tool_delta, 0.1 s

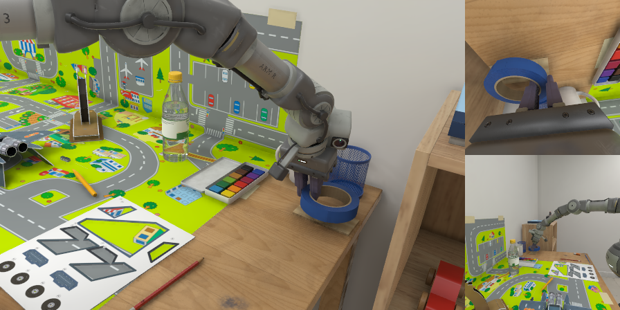R 179 435 739, 19 93 30, -84 0 54, 19. Camera 483, 2 44 90, 100 -6 0

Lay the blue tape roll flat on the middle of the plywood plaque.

R501500503500500500481
